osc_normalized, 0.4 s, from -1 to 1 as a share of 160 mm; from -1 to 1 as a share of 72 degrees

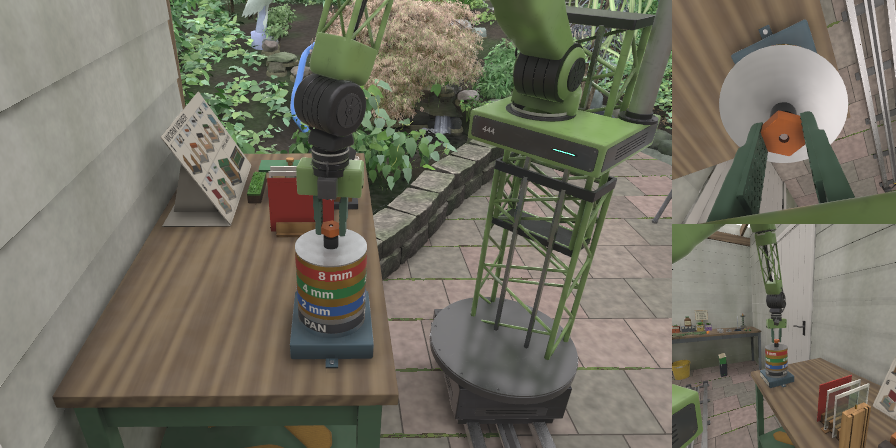R 790 10 1015, 0 0 -100, -65 76 0, 32. Base. Camera 1316 622 1499, -57 -65 -50, -75 66 0

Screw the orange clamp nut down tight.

[0.000, 0.000, 0.000, 0.000, 0.000, -0.489, 1.00, 0.000, 0.000, 0.000]
